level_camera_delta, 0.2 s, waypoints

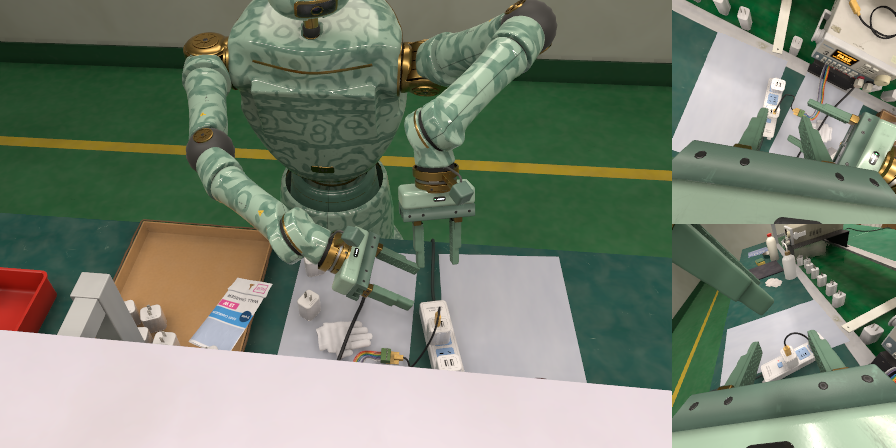R 85 837 613, 89 41 -20, -23 1 -97, 65. L 130 775 622, 4 89 -46, -100 -1 -9, 44. Camera 1776, -3 74 67, 100 4 0

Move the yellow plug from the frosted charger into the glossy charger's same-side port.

R500520500501500500500 L500520500499500500500
